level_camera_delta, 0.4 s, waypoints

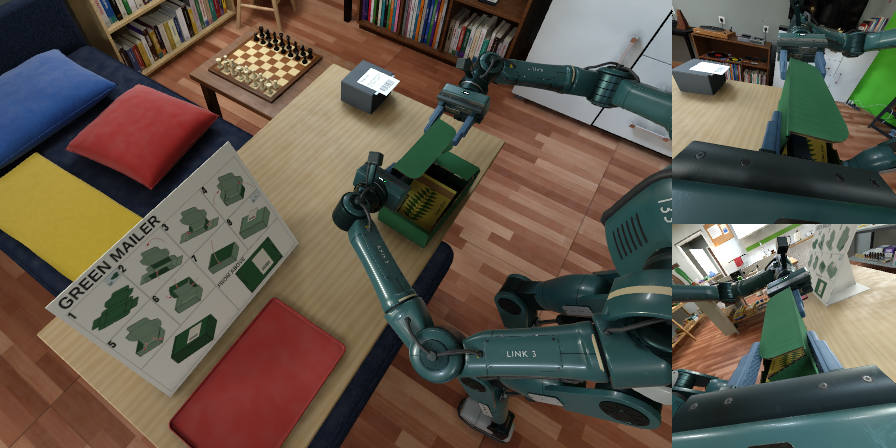R 246 705 687, -56 25 -79, -79 14 60, 62. L 154 730 611, 59 26 76, 78 5 -62, 10. Base. Camera 1704, 0 85 53, 100 0 0

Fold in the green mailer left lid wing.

R502509497499498495516 L500500504501498500490 B500500500
